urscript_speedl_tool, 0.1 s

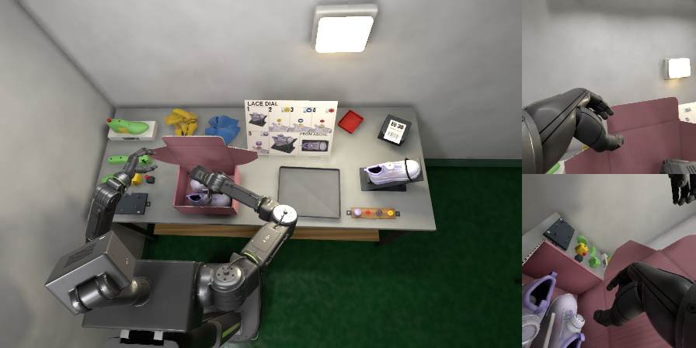R -356 1193 467, -18 94 30, -87 -29 40, 24, tips 13 14 105, 13 64 105, 5 36 62, -8 34 55, -18 33 50. L -470 979 459, 66 62 41, 8 49 -87, 36, tips 13 -16 104, 18 -64 106, 3 -65 105, -10 -64 102, -23 -67 92. Base. Camera 1389, -6 93 37, 100 7 0

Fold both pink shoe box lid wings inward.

speedl(in_tool([-0.008, 0.054, -0.046, -0.35, 0.32, 0.89]), a=5) # right
rq_move(202) # right
set_thumb([0.001, 0.065, -0.010]) # right
set_index([0.000, -0.057, -0.010]) # right
set_middle([0.000, 0.000, 0.000]) # right
set_ring([0.000, -0.001, -0.013]) # right
set_little([-0.002, 0.000, -0.021]) # right
speedl(in_tool([0.163, -0.167, 0.129, -0.27, 0.03, 0.11]), a=5) # left
rq_move(142) # left
set_thumb([0.000, 0.000, 0.000]) # left
set_index([0.000, 0.000, 0.000]) # left
set_middle([0.000, 0.000, 0.000]) # left
set_ring([0.000, 0.000, 0.000]) # left
set_little([0.000, 0.000, 0.000]) # left
set_base([0.000, 0.000, 0.00])
